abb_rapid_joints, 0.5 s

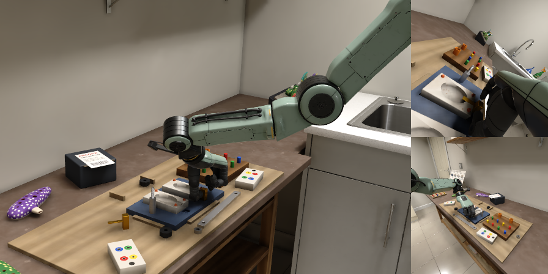R joints -45 32 46 -35 -103 121, 531 264 843, -1 -11 -99, 21 -97 10, 19, tips 22 29 129, 23 82 130, 8 54 86, -13 49 77. Torso joints 775. Base. Camera -459 1140 1477, 71 -62 -33, -64 -76 5
MoveAbsJ [-44.7,32.2,45.9,-35.1,-103.1,121.2], vmax, fine, tool0;
g_MoveTo 19.4;
Set_thumb [22.0,29.5,128.5];
Set_index [22.7,82.2,130.5];
Set_middle [7.9,53.6,86.1];
Set_ring [-13.2,49.4,76.7];
Set_torso [775.3];
Set_base [0.0,0.0,0.0];

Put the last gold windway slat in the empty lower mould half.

MoveAbsJ [-47.4,30.3,55.1,-38.0,-105.8,115.1], vmax, fine, tool0;
g_MoveTo 18.3;
Set_thumb [22.1,29.7,128.5];
Set_index [22.3,81.7,130.4];
Set_middle [7.9,52.4,89.2];
Set_ring [-13.2,48.8,79.6];
